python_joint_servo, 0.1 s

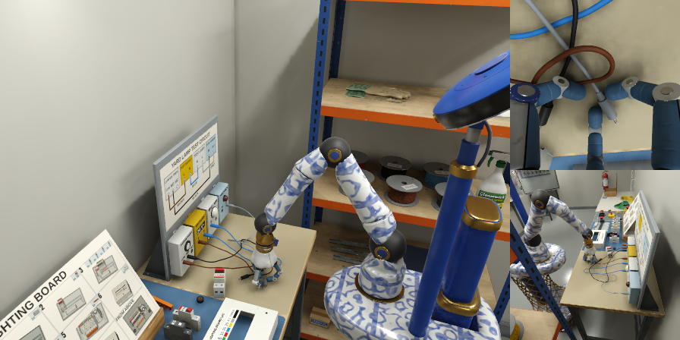R joints 14 32 26 120 -25 33 -112, 451 56 -1, 1 0 -100, -79 61 -1, 26, tips 0 -20 133, 18 11 132, -18 11 133. Torso joints 522. Base. Camera 118 1094 1013, 30 -84 -46, -94 -34 1
arm.servo_j([0.250, 0.551, 0.462, 2.097, -0.439, 0.575, -1.958])
arm.gripper.move(0.026)
arm.move_thumb(0.000, -0.020, 0.133)
arm.move_index(0.018, 0.011, 0.132)
arm.move_middle(-0.018, 0.011, 0.133)
torso.move(0.522)
base.move(0.000, 0.000, 0.000)

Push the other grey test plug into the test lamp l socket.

arm.servo_j([0.252, 0.557, 0.462, 2.095, -0.437, 0.574, -1.959])
arm.gripper.move(0.019)
arm.move_thumb(0.000, -0.018, 0.133)
arm.move_index(0.014, 0.009, 0.132)
arm.move_middle(-0.014, 0.008, 0.133)
